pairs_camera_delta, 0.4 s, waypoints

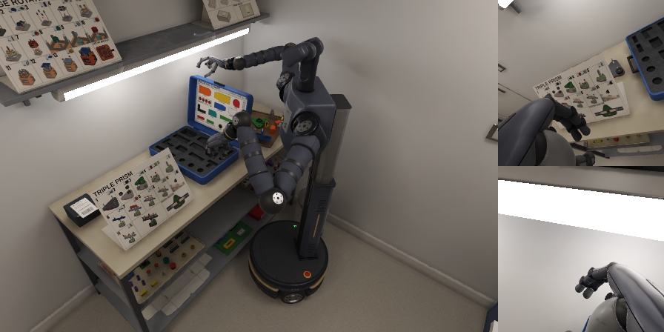R -267 -550 1813, -76 55 34, -57 -82 3, 54, tips 15 13 124, 24 82 126, 7 81 126, -10 40 66, -21 39 60. L -126 -42 1310, -2 77 64, 97 18 -19, 21, tips 15 -29 125, 24 -65 125, 7 -65 125, -10 -41 66, -21 -39 60. Base. Camera 1192, 2 -77 -64

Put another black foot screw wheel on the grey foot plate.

R: position x=+0 y=+0 z=-1 rotation rx=+0.1 ry=+0.1 rz=-0.1 grip=+1 thumb thumb_x=+0 thumb_y=+0 thumb_z=+0 index index_x=+0 index_y=+0 index_z=+0 middle middle_x=+0 middle_y=+0 middle_z=+0 ring ring_x=+0 ring_y=+0 ring_z=+0 little little_x=+0 little_y=+0 little_z=+0 | L: position x=+0 y=+0 z=+1 grip=+1 thumb thumb_x=+0 thumb_y=+0 thumb_z=+0 index index_x=+0 index_y=+0 index_z=-1 middle middle_x=+0 middle_y=+0 middle_z=+0 little little_x=-1 little_y=+0 little_z=-1 | base forward=+0 left=+0 turn_left=-2.4
